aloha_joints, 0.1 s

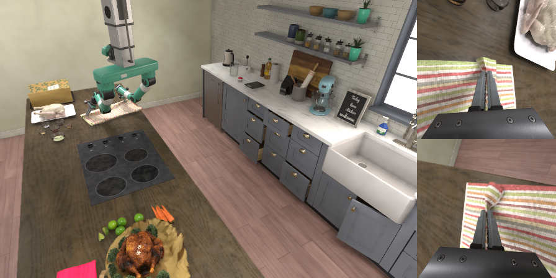R joints -9 37 71 153 85 102, 541 -230 966, 42 -40 -82, -89 1 -46, 3. L joints -13 37 72 151 87 105, 532 195 965, 42 39 -82, 89 -1 46, 3. Torso joints 350. Base. Camera -1933 1107 2190, 57 -62 -54, -73 -68 1
[-0.229, 0.639, 1.249, 2.641, 1.520, 1.824, 0.04, -0.149, 0.649, 1.233, 2.667, 1.479, 1.772, 0.04, 0.350, 0.000, 0.000, 0.000]

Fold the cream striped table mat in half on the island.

[-0.213, 0.755, 1.002, 2.658, 1.430, 1.859, 0.00, -0.137, 0.774, 0.963, 2.673, 1.382, 1.812, 0.00, 0.350, 0.000, 0.000, 0.000]
